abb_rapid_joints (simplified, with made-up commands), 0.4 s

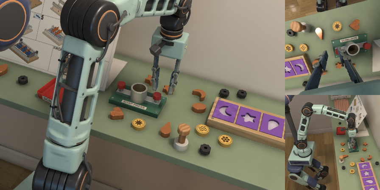R joints -16 17 -20 92 6 72 162, 504 -1 1046, 0 -1 -100, -22 97 0, 37. Torso joints 293. Camera -412 -400 1794, 70 36 -62, 51 -85 9
MoveAbsJ [-16.1,16.8,-20.0,92.4,5.6,72.0,162.3], v10, fine, tool0;
g_MoveTo 37.3;
Set_torso [292.8];

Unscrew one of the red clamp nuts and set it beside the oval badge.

MoveAbsJ [-29.5,21.0,-36.0,90.5,12.8,72.8,172.5], v200, fine, tool0;
